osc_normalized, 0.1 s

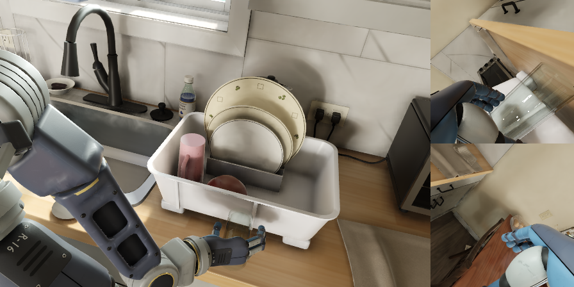R 542 100 308, 0 0 -100, 100 0 0, 81, tips 13 -10 103, 18 89 104, 3 90 105, -11 90 102. L 623 460 86, 0 98 -22, -100 0 0, 70, tips 13 0 105, 17 -82 106, 3 -83 105, -10 -83 102. Camera 664 -17 598, -18 82 -54, 96 28 10

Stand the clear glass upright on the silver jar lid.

[0.000, 0.000, 0.000, 0.000, 0.000, 0.000, -1.00, 0.000, 0.000, 0.000, 0.000, 0.000, 0.000, 0.000, 0.000, 0.000, 0.000, 0.000, 0.000, -0.002, 0.001, -0.034, 0.122, 0.000, 0.001, -0.79, 0.001, 0.027, -0.001, 0.000, -0.007, -0.005, 0.000, 0.000, 0.000, 0.000, 0.000, 0.000]
